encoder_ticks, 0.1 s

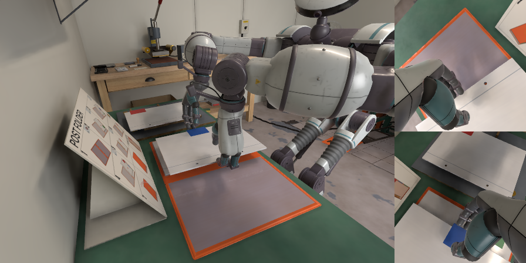R joints 134 38 -96 108 -97 86 -15, 758 -51 86, 22 56 -80, 5 -82 -56, 40, tips 21 28 153, 30 88 154, 6 88 154. L joints 127 47 -87 95 96 -93 130, 771 172 86, -14 -64 -76, -9 -75 65, 40, tips 21 -28 153, 29 -87 154, 5 -89 154. Torso joints 286. Base. Camera 1053 632 434, -37 -81 -46, -90 44 -5
3571,2480,956,3276,947,3022,1881,40,21,28,153,30,88,154,6,88,154,3490,2581,1061,3132,3136,985,3523,40,21,-28,153,29,-87,154,5,-89,154,286,0,0,2048

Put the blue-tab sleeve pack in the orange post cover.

3565,2510,960,3286,945,3009,1865,25,21,28,153,30,88,154,7,68,147,3486,2554,1064,3135,3144,1001,3549,26,21,-28,153,29,-81,153,6,-75,151,285,0,0,2048
